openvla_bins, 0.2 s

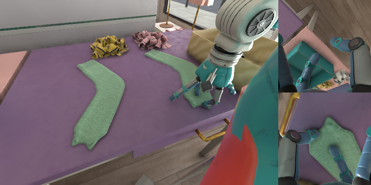R 191 16 370, 0 71 70, -12 -70 71, 30, tips 0 -22 123, 95 0 110, 0 21 123, -96 0 108. L -323 84 -107, -2 71 71, 44 64 -63, 30, tips 0 22 123, 95 0 110, 0 -21 123, -93 0 111. Base. Head -45 45. Camera 1086, 0 -71 -71

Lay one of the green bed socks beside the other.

128 128 128 128 128 128 58 128 130 128 128 128 128 128 126 128 128 128 128 128 128 128 128 128 128 60 128 128 128 128 128 128 128 128 128 128 128 128 128 128 128 128 128
